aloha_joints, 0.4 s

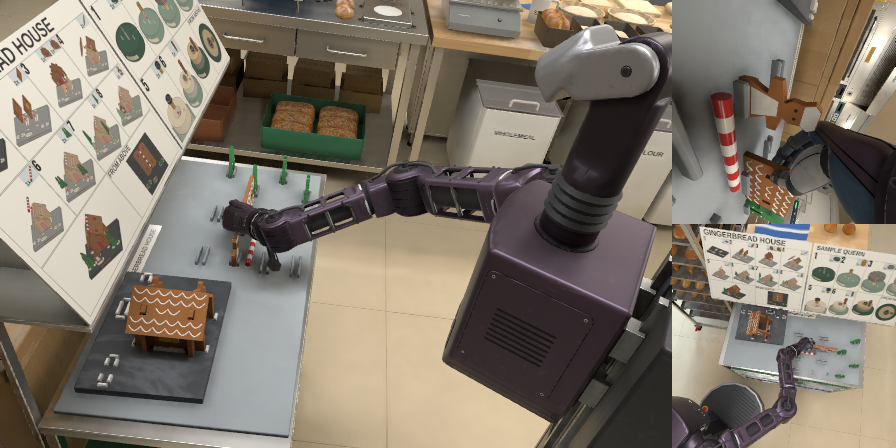R joints 59 25 -90 66 -7 -59 33, 664 -197 61, 43 -75 -50, 87 50 1, 3, tips 13 32 104, 20 47 105, 5 47 105, -8 34 53, -18 33 48. Torso joints 742. Base. Camera 46 547 855, 36 -69 -63, -84 -54 11
[1.032, 0.437, -1.571, 1.148, -0.125, -1.022, 0.574, 0.03, 0.013, 0.032, 0.104, 0.020, 0.047, 0.105, 0.005, 0.047, 0.105, -0.008, 0.034, 0.053, -0.018, 0.033, 0.048, 0.742, 0.000, 0.000, 0.000]

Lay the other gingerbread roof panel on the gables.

[1.048, 0.459, -1.563, 1.200, -0.105, -1.049, 0.548, 0.00, 0.015, 0.050, 0.096, 0.018, 0.038, 0.102, 0.004, 0.038, 0.100, -0.008, 0.034, 0.051, -0.017, 0.033, 0.045, 0.742, 0.000, 0.000, 0.000]
